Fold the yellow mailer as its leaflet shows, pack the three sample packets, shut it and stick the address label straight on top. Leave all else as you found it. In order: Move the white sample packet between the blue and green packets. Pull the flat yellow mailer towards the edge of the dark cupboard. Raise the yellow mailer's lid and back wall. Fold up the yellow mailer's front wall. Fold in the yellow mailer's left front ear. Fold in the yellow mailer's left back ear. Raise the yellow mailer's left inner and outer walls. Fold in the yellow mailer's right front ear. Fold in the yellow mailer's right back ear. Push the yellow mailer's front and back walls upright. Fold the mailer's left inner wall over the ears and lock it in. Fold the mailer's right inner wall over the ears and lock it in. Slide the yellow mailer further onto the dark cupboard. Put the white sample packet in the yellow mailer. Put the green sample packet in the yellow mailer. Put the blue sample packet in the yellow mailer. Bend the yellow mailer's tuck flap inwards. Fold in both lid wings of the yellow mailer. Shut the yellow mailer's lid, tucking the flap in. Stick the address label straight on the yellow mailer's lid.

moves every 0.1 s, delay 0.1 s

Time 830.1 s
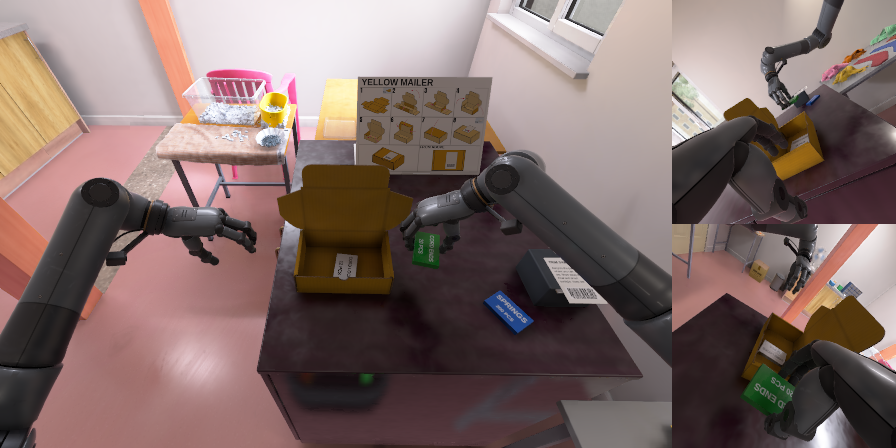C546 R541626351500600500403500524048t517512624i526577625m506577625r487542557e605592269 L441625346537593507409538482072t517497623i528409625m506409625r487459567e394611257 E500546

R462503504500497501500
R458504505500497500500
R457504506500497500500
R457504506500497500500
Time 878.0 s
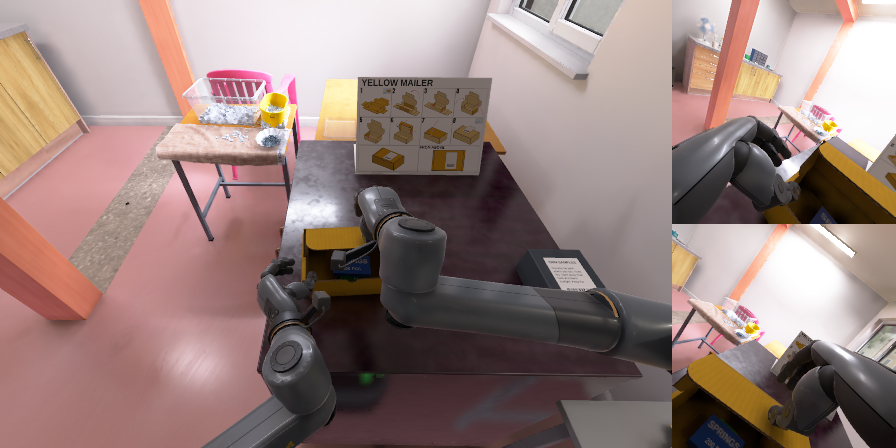C546 R510607350496590544491456589032t517523623i526571624m506571624r487540567e601586281 L477625334536547581590504458032t517478624i526429625m506429625r487460566e416627231 E500546

hold
Rt500498501
hold
L497500504499503502500t500494500i500505500m500506500
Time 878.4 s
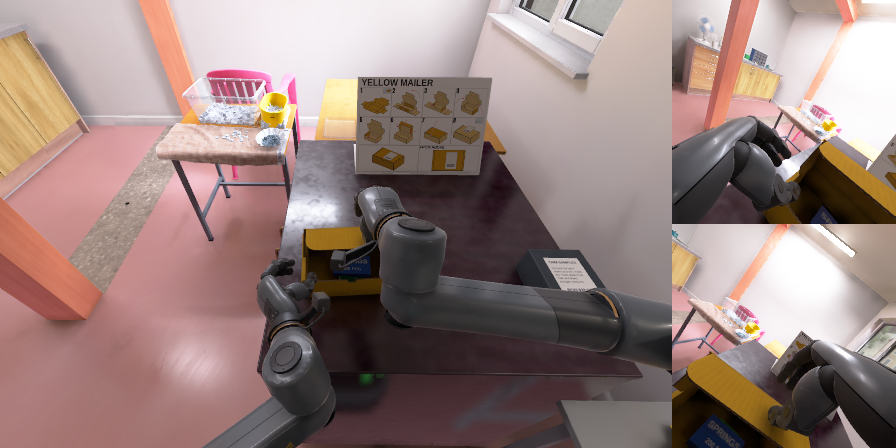C546 R510607350496590544491456589032t517523624i526571624m506571624r487540567e601586280 L476625334536547581590504458032t517478624i526429625m506429625r487460566e416627231 E500546

L492500510499510505500
R500501500 L488500514499514507500t500494500i500505500m500506500
L487500515499515508500t500495500i500505500m500506500
L488499515499516509500t500495500i500505500m500506500e466481511
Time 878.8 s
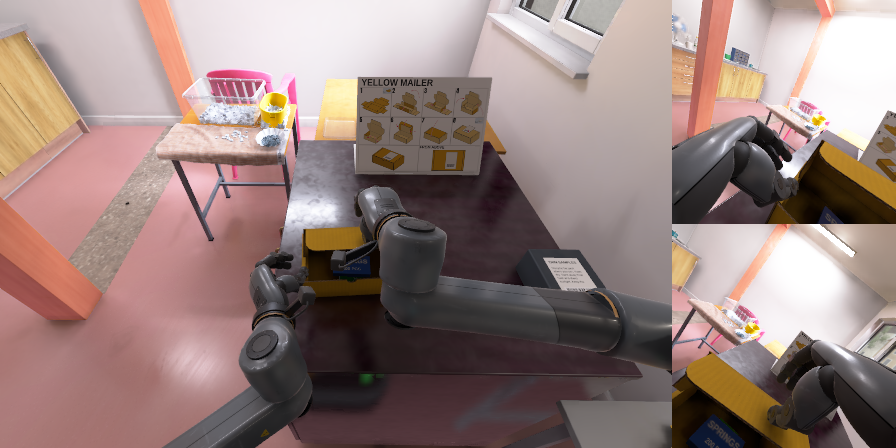C546 R510607350496590544491456589032t517522624i526571624m506571624r487540567e601586280 L473625338544551574582511444020t517472624i525434625m506436625r487460566e408624233 E500546

L488499515500516509500t500495500i500505500m500506500e466479513
L488500516500515508500t500495500i500505500m500506500e469478512
L487500516499515508500t500495500i500505500m500506500
Rt500499499 L487499515499515509500t500495500i499505500m500506500
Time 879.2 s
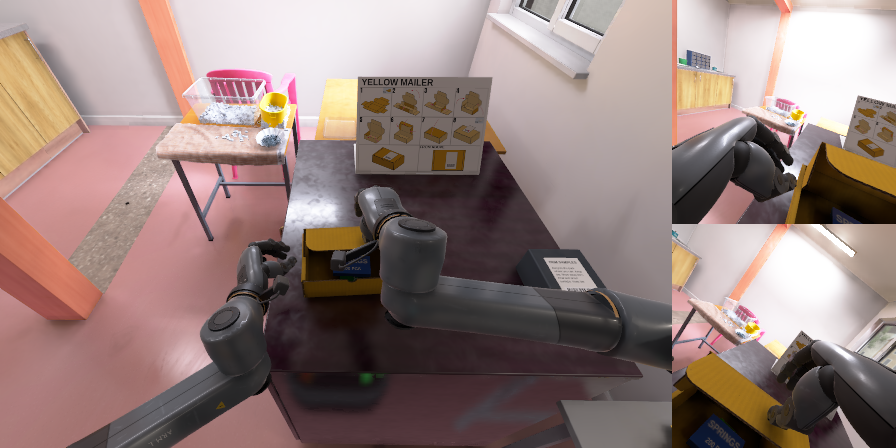C546 R510607350496590544491456589032t517522624i526571624m506571624r487540567e601586280 L469625345553558562564520426007t517465624i525441625m506443625r487460566e394615238 E500546

L488499515499516509500t500495500i499506500m500505499
L488500515499516509500t500495500i499506500m500503499
L488499516499515508500t500496499i500503499m500503499
Rt499499500 L488499516499515508500t501488495i500506497m500506497r500499498
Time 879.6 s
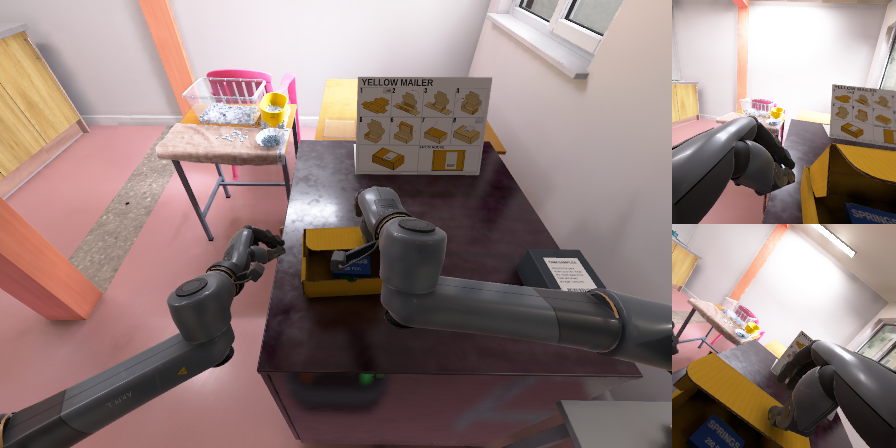C546 R510607350496590544491456589032t517522623i526571624m506571624r487540567e601586280 L464625351558567547541527413000t517460624i524447625m506449625r487460566e383603244 E500546

L488499515499515509500t502482493i499509496m500508496r500500497
Rt499499501 L489499515499515509500t502486495i499507498m500505497r500500497e485463521
L489500516499516508500t501495499i500503499m500501499r500500497e488462523
L492500516499516508500t500499499i500501499m500499500r500500497
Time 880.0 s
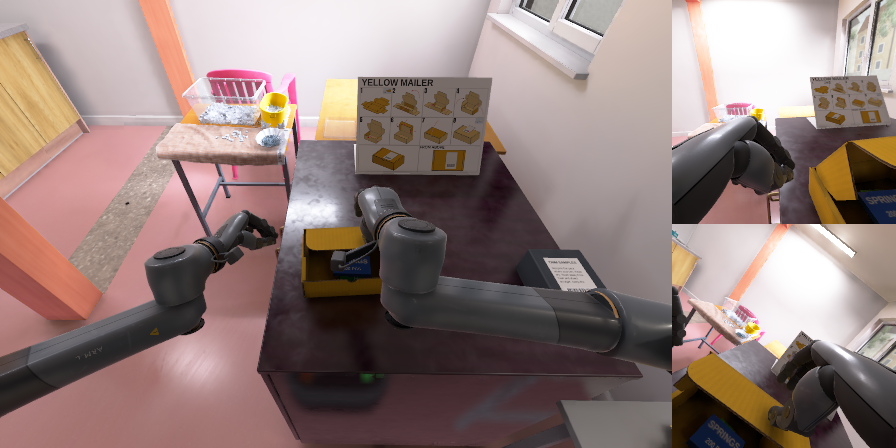C546 R510607350496590544491456589032t517522623i526571624m506571624r487540567e601586280 L459625358558575533516529406000t517457623i524447625m506451624r487460563e376588252 E500546

L495500516499516509500r500500497
L499501515499515509500m500501500r500499498
Rt500499500 L503502514499515509500i500502500
L507503514499515508500r500499501
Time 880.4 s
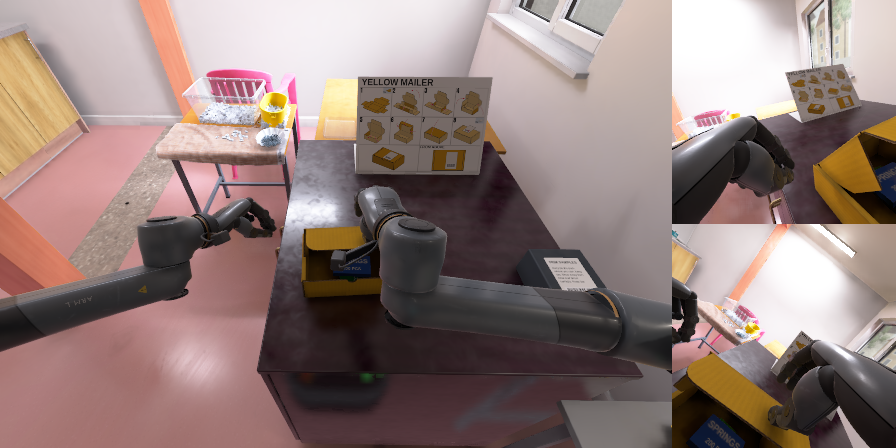C546 R510607350496590544491456589032t516522624i526571624m506571624r487540567e601586280 L458626364554583518488528405000t516458623i524447624m506450624r487459560e374573264 E500546

L511504514499515508500r500500501
L514505513499515508500t501496499
L516505514500515509500i500502499
L517505514500515509500
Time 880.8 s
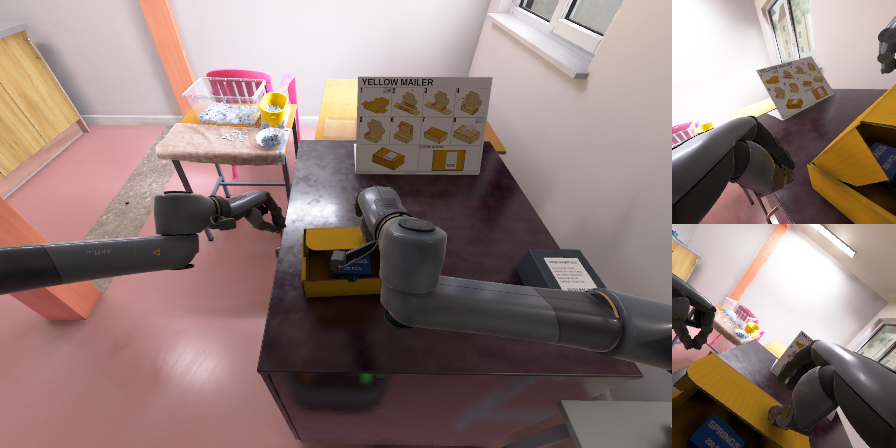C546 R510607350496590544491456589032t517523624i526571624m506571624r487540567e601586280 L463629369546589505463524410000t517459623i524447625m506450624r487459561e380559279 E500546

L517505514499515509500
L516505514499515509500
L516505514499515510500
L516505513499515510500
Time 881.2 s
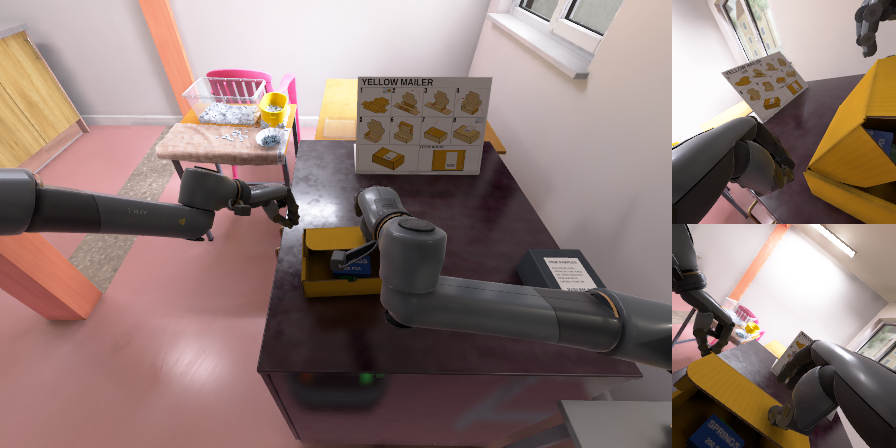C546 R510607350496590544491456589032t517523624i526571624m506571624r487540567e601586280 L470632375534594495441517421000t517458623i524447625m506450624r487459561e395545295 E500546

L517505513500516509500
L520507514500516509500e542503521
L523508514499516509500e541512518
L525510510499513508500e534519514
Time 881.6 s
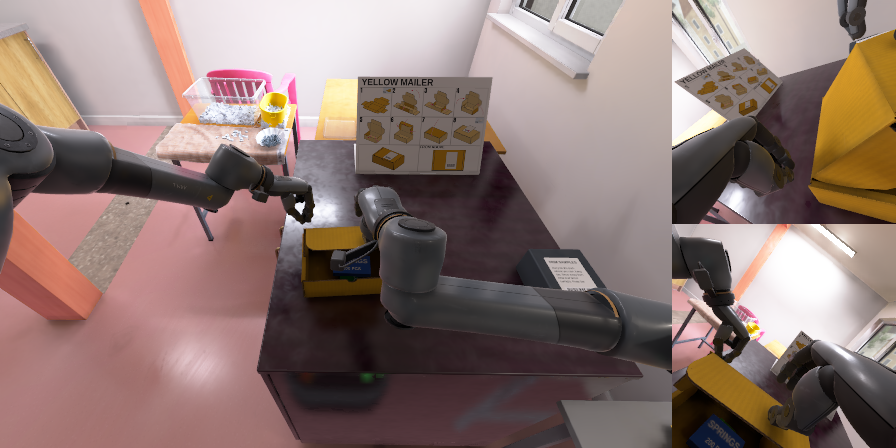C546 R510607350496590544491456589032t517523624i526571624m506571624r487540567e601586280 L478635381518598488421507439000t517458623i524447625m506450624r487459561e414542306 E500546

L526511507500509506500e527522510
L530513504500505503500e523525507
L536516501500502501500e522527505
L537517499e523522503
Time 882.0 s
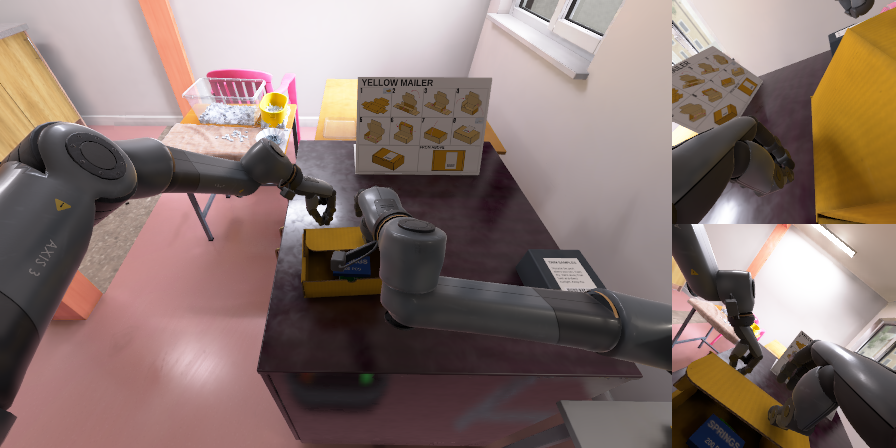C546 R510607350496590544491456589032t517523624i526571624m506571624r487540567e601586280 L491640383509598485414500449000t517458623i524447625m506450624r487459561e427551311 E500546

Rt500498500 L533514498e522513501
L527510496
L521508494
L513505495
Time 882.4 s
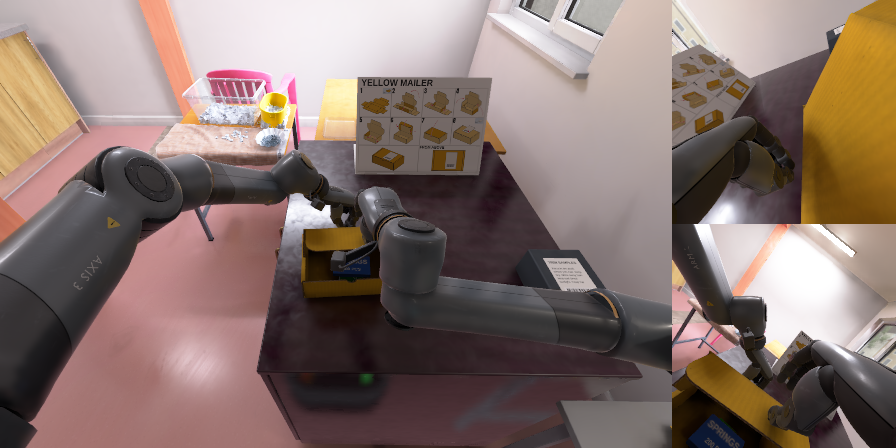C546 R510607350496590544491456589032t517523623i526571624m506571624r487540567e601586280 L504646381509598485414500449000t517458623i524447625m506450624r487459561e437559311 E500546

L505501497
L501500499
hold
L500500500
R500503499 L500500498
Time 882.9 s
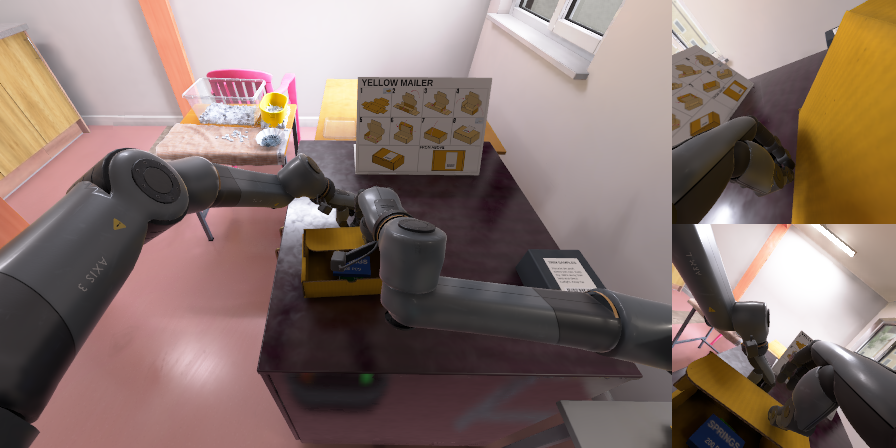C546 R510607350496590544491456589032t517522623i526571624m506571624r487540567e601586280 L507647380509599485414500449000t517458623i524447625m506450624r487459561e439559311 E500546

R500509498 L500500495
R500514497501500500500t500498501 L500499494
R501516497 L500499493
R501516498 L501500495
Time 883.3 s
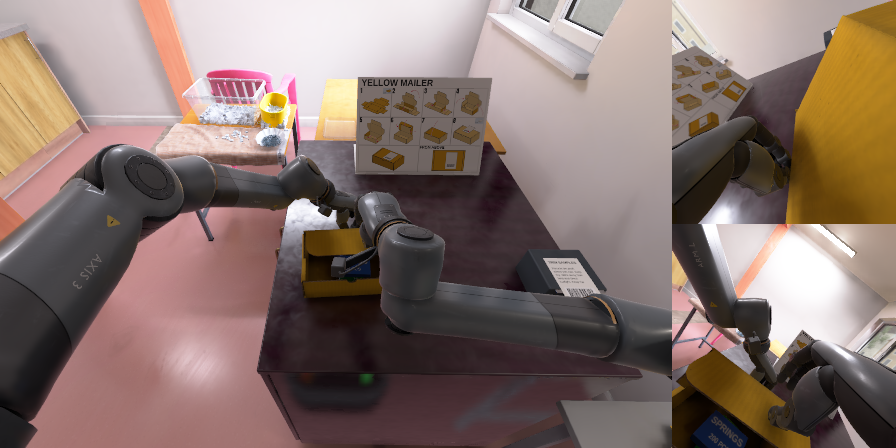C546 R510610349496590544491456589032t516522623i526571624m506571624r487540567e601588279 L507647379509599485414500449000t517458623i524447625m506450624r487459561e437558312 E500546

R501517498
R501517498502500500500
R501516499504501501500t501501500
R501516501506501501500
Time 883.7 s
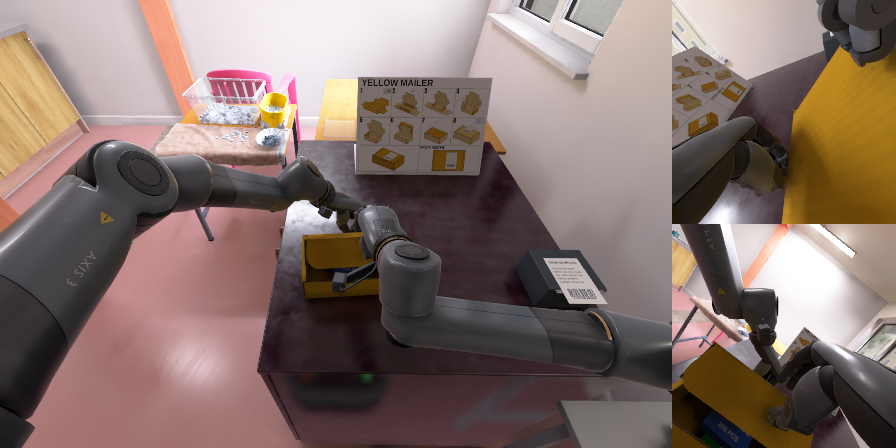C546 R510617348496589545491455589034t517520624i526571624m506571624r487540567e601591276 L507647378509599485414500449000t516458623i524447625m506450624r487459561e436557312 E500546

R501516502509500501500e500508493
R501516500512500501500t501503499e500508492
R501516497513500501500
R501517494513500501500
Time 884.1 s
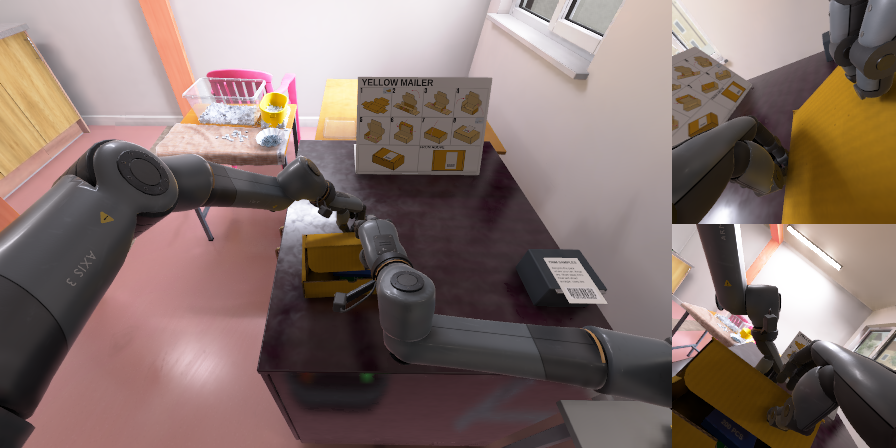C546 R510622348495583556492444582033t517521624i526571624m506571624r487540567e601594273 L507647378509599485414500449000t516458623i524447625m506450624r487459561e436557312 E500546

R501518493512500501500t500501500
R501517494511500501500
R501517495510500501500
R500513497507500501500
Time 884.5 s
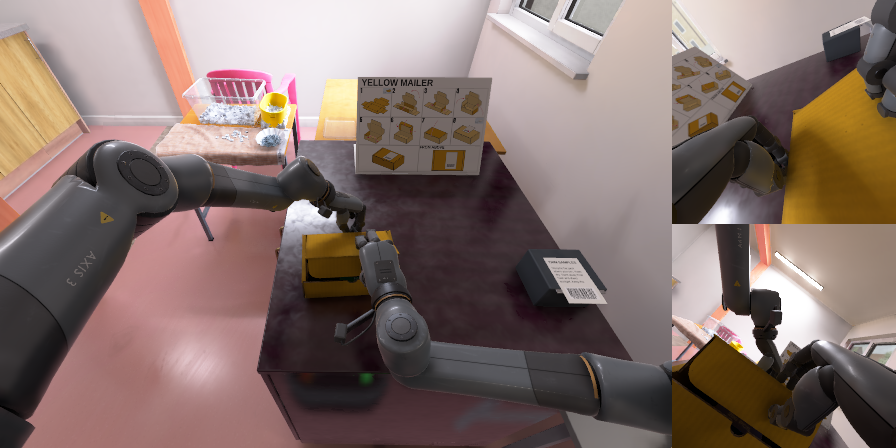C546 R510629345493572570493430571031t517524623i526571624m506571624r487540567e601599268 L507647378509599485414500449000t516458623i524447625m506450624r487459561e436557312 E500546

R500507499t499499500
Rt500499501
Rt500498501
hold
